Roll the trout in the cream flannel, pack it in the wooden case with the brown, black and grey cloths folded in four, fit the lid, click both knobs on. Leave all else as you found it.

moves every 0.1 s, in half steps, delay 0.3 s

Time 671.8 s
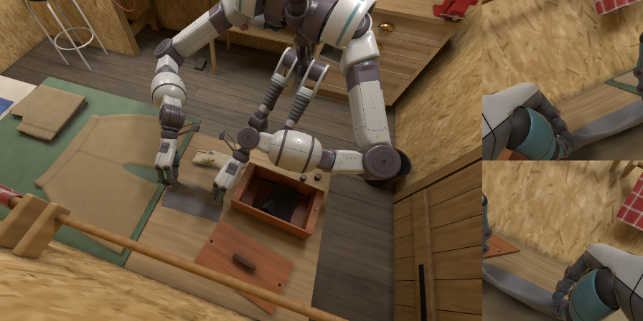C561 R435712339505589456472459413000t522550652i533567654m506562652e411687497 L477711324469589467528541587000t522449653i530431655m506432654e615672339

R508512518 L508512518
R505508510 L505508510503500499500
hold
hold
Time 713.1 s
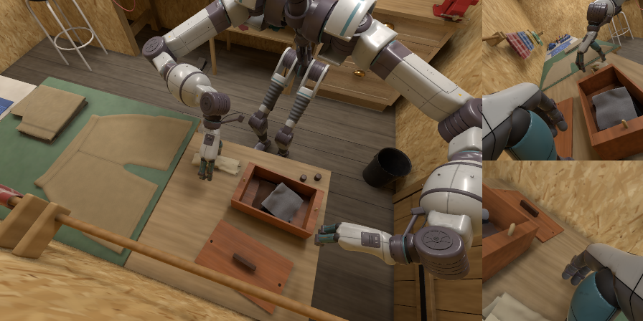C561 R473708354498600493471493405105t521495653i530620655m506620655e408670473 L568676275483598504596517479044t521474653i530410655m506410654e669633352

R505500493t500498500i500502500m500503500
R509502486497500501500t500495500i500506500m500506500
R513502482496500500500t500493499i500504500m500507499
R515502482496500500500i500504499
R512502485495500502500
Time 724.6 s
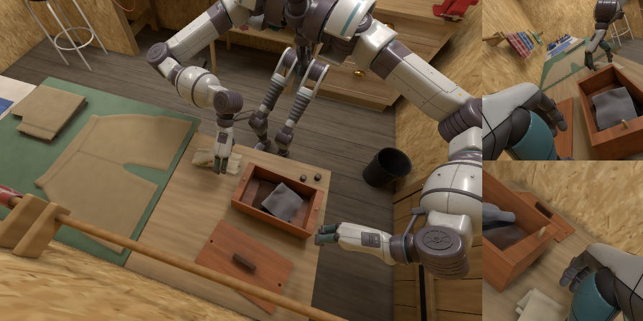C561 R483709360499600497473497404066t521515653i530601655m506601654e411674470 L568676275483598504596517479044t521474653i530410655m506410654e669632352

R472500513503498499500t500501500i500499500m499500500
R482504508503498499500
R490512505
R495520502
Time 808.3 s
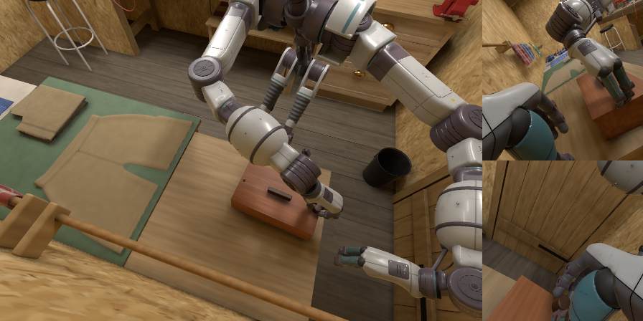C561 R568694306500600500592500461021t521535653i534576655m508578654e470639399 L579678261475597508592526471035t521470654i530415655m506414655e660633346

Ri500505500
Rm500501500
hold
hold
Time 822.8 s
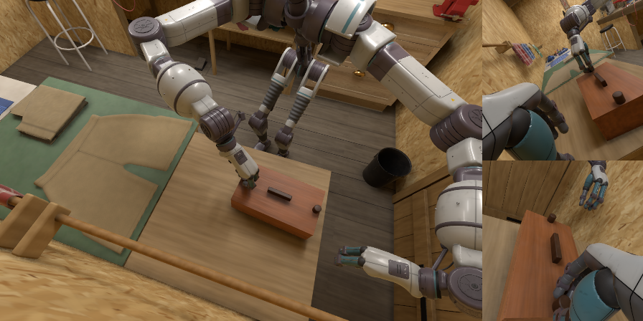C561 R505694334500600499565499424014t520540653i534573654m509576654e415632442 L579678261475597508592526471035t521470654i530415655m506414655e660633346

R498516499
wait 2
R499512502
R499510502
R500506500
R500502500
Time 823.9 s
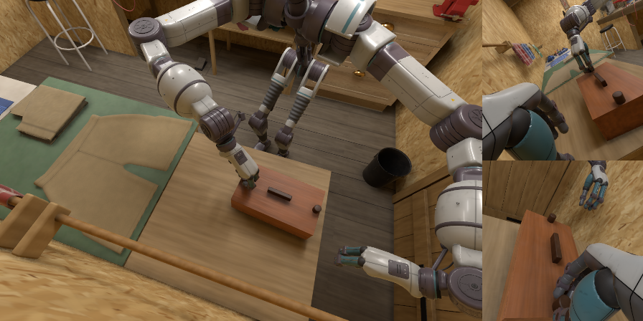C561 R504694334500600500565500424014t520540653i534573654m509576653e415633442 L579678261475597508592526471035t521470654i530415655m506414655e660633346

R499496502
Rt506528490i497488496
hold
hold
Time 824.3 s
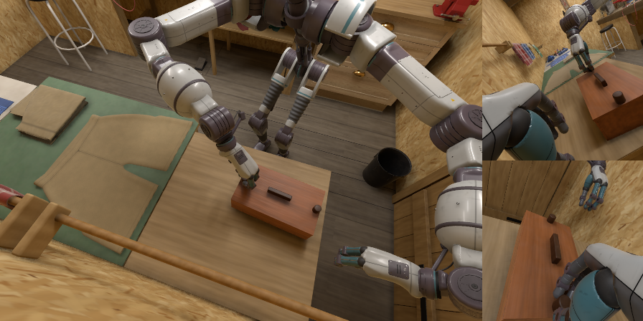C561 R504693334500600500565500424014t520540653i534573654m509576654e415632442 L579678261475597508592526471035t521470654i530415655m506414655e660633346

R500496500
R500492500t504525491m500487495
R500488500t503523492i498488496m500488495
R500486500t503521493i498489496m500489496
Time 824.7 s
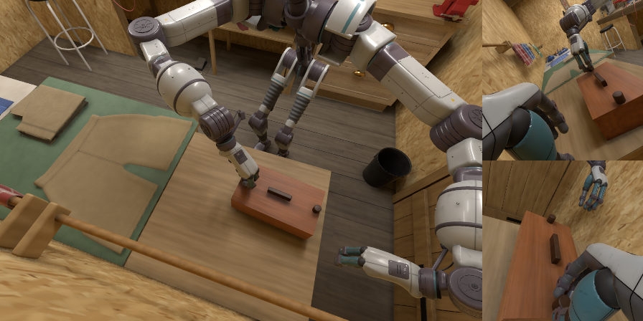C561 R504693334500600500565500424014t522540653i534574654m509576654e415632442 L579678261475597508592526471035t521470654i530415655m506414655e660633346

R500486500t503520494m499489496
R500486500i497490497
R500488500t503519494m499490496
R500492500i498491497
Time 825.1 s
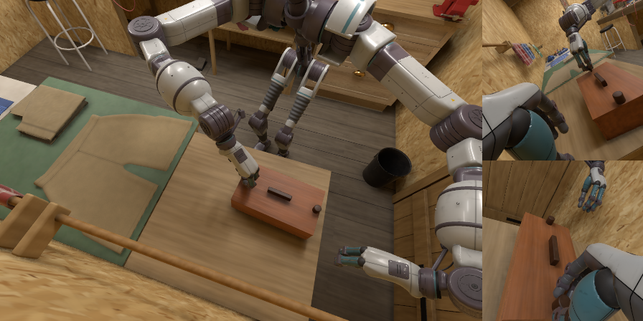C561 R504690334500600500565500424015t522540653i534574654m509576654e415631442 L579678261475597508592526471035t521470654i530415655m506414655e660633346

R500496500
Rt502519494
hold
hold
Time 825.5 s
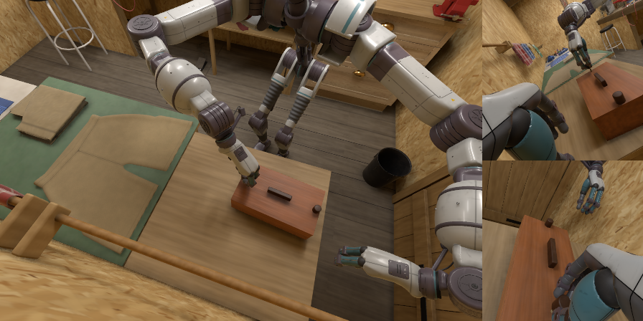C561 R504688334500600500565500424015t522540653i534574654m509576654e415630442 L579678261475597508592526471035t521470654i530415655m506414655e660633346

R500502500e500492500
R500506500
R500506500
R500510500
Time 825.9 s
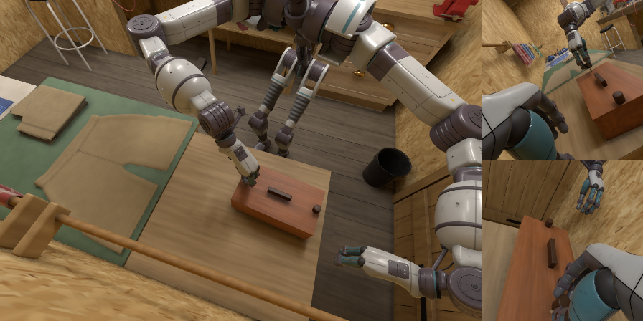C561 R504688334500600500565500424015t522540653i534574654m509576654e415629442 L579678261475597508592526471035t521470654i530415655m506414655e660633346

R500510500
R500510500
R500510500
R500510500
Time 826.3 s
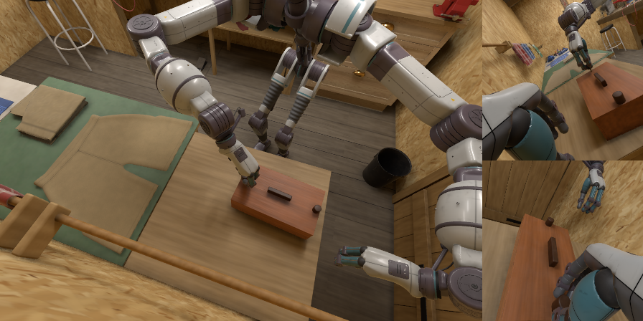C561 R504690334500600500565500424015t522540653i534574654m509576654e415630442 L579678261475597508592526471035t521470654i530415655m506414655e660633346

R500510500
R500506500t501518494m500491496
R499504502
hold
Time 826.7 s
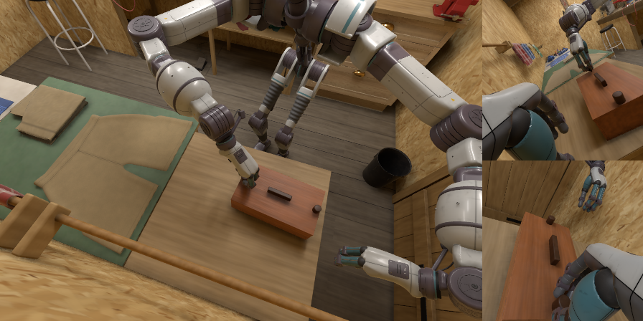C561 R504692334500600500565500424015t522540653i534574654m509576654e415631442 L579678261475597508592526471035t521470654i530415655m506414655e660633346

hold
Rt501514496i499493498m500493497
Rt500505499i499498499m500498499
Rt500499500i500501500m499500500
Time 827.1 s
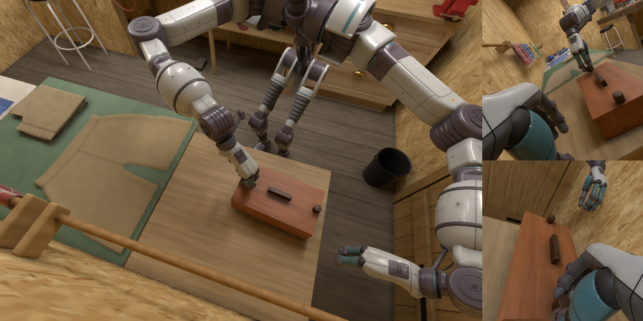C561 R504693334500600500565500424015t522540653i534574654m509576654e415631442 L579678261475597508592526471035t521470654i530415655m506414655e660633346

R500500500m500501500
Rt500499500i500501500
Rm500501500
Rt500497500i500503500m500503500
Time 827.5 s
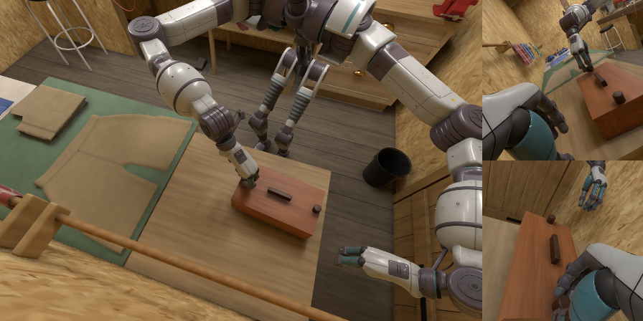C561 R504693334500600500565500424019t521538653i534576655m509578654e415632442 L579678261475597508592526471035t521470654i530415655m506414655e660633346

Ri500503500m500503500
Ri500503500
Ri500503500
hold
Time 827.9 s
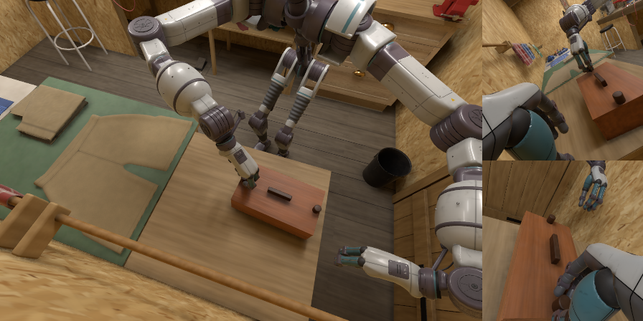C561 R504693334500600500565500424024t521535653i534578655m509581654e415632442 L579678261475597508592526471035t521470654i530415655m506414655e660633346

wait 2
Rt500504500i500496500m500497500
Rt500505500i500495500m500495500
Rt500505500i500495500m500495500
Rt500499500i500495500m500499500
Rt500499500i500495500
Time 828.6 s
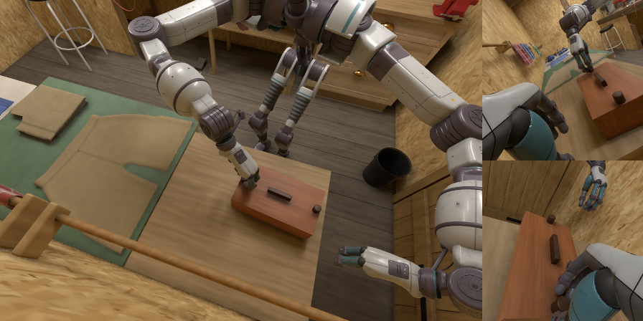C561 R504693334500600500565500424023t521537653i534579655m509580654e415631442 L579678261475597508592526471035t521470654i530415655m506414655e660633346

Rt501513496i499495498m500493497
Rt503525492i498491496m499488495
hold
Rt503525492i498489496m499488495
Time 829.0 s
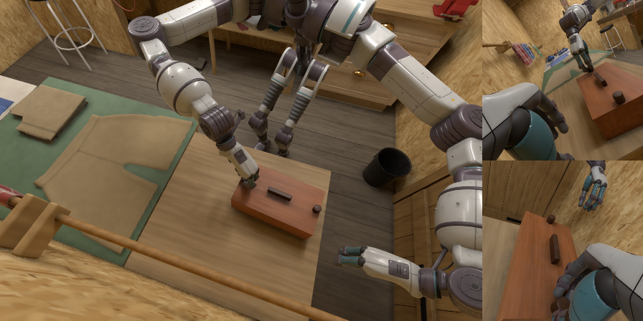C561 R504693334500600500565500424018t521538653i534574655m509577654e415631442 L579678261475597508592526471035t521470654i530415655m506414655e660633346

Rt502523492
hold
hold
R500502500
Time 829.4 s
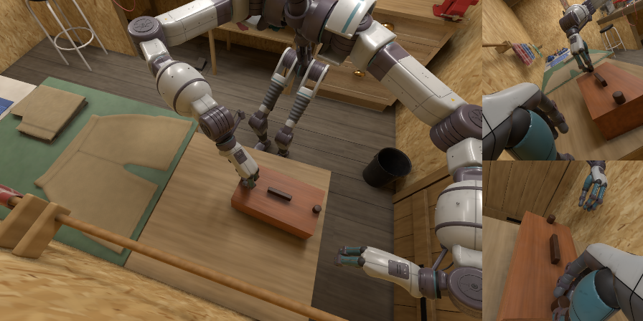C561 R504693334500600500565500424015t522541653i534575654m508577654e415631442 L579678261475597508592526471035t521470654i530415655m506414655e660633346

hold
R500504500
R500506500
R500506500t502524492i497488496m500487495
R500508500t502528490i497487496m500485494
R500510500t503531488i497485495m499484493
R500512500t503533487i497484494m499483493
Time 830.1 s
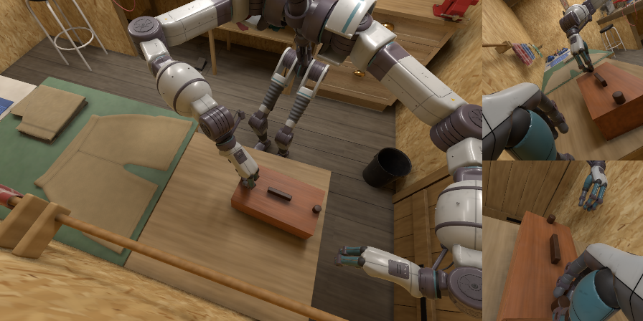C561 R504693334500600500565500424015t522541653i534575654m509577654e415632442 L579678261475597508592526471035t521470654i530415655m506414655e660633346

R500514500
R500516500
R500518500
R500520500
R500520500
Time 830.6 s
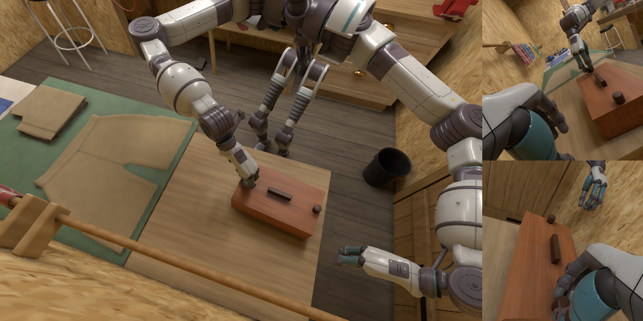C561 R504693334500600499565499424014t521541653i534574654m509577654e415632442 L579678262475597508592526471035t521470654i530415655m506414655e660633346

R498522499
R498524499
R500526500
hold
R498526499
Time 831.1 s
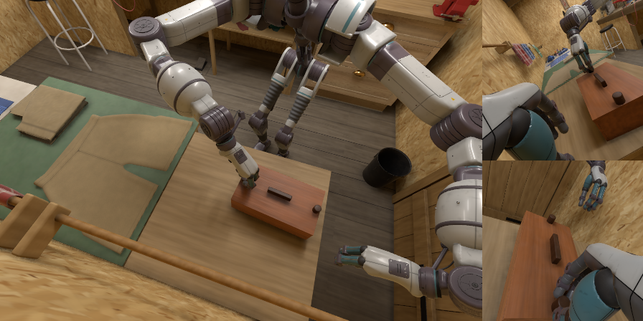C561 R504693334500600499565499424014t521540653i534573654m509576654e415633442 L579678262475597508592526470035t521470654i530415655m506414655e660633346

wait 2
R498524499
R498520499
R498516499
R500512500
R500508500
R500504500
R500500500
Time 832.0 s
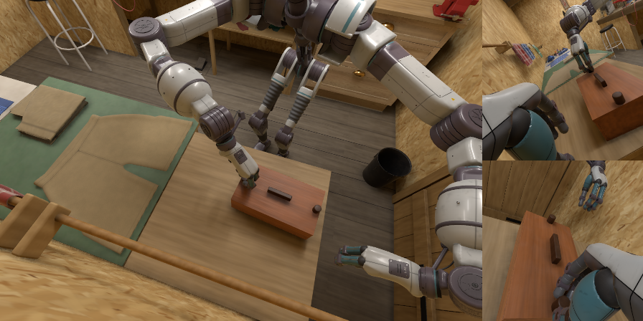C561 R505693334500600499565499424014t521540653i534573654m509576654e415633442 L579678261475597508592526471035t521470654i530415655m506414655e660633346

R500496500
R500494500e501488496
R500492500t503528489i497488495m499486494
R500492500t503527490i498488496m499487494
